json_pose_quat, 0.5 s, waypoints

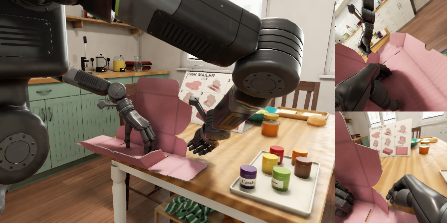R 508 -137 47, 0 71 -71, 100 0 0, 0, tips 13 68 112, 20 44 121, 5 41 120, -13 51 122, -28 53 110. L 438 52 17, 1 -1 -100, -9 100 -1, 78, tips 15 -1 125, 21 -92 125, 4 -94 125, -12 -93 122, -27 -93 108. Base. Camera -186 -553 353, 78 58 -22, 60 -80 1
{"right": {"position": [0.508, -0.137, 0.047], "rotation": [0.271, -0.654, -0.652, -0.271], "gripper": 0.000, "thumb": [0.013, 0.068, 0.112], "index": [0.020, 0.044, 0.121], "middle": [0.005, 0.041, 0.120], "ring": [-0.013, 0.051, 0.122], "little": [-0.028, 0.053, 0.110]}, "left": {"position": [0.438, 0.052, 0.017], "rotation": [0.005, -0.045, 0.999, -0.004], "gripper": 0.078, "thumb": [0.015, -0.001, 0.125], "index": [0.021, -0.092, 0.125], "middle": [0.004, -0.094, 0.125], "ring": [-0.012, -0.093, 0.122], "little": [-0.027, -0.093, 0.108]}, "base": [0.000, 0.000, 0.000]}

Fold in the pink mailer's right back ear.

{"right": {"position": [0.461, -0.094, 0.059], "rotation": [0.250, -0.699, -0.604, -0.290], "gripper": 0.001, "thumb": [0.019, 0.075, 0.108], "index": [0.019, 0.035, 0.117], "middle": [0.005, 0.040, 0.120], "ring": [-0.013, 0.047, 0.122], "little": [-0.027, 0.049, 0.110]}, "left": {"position": [0.434, 0.055, 0.005], "rotation": [0.003, -0.043, 0.999, 0.000], "gripper": 0.075, "thumb": [0.015, -0.003, 0.124], "middle": [0.004, -0.090, 0.126], "little": [-0.027, -0.094, 0.107]}}
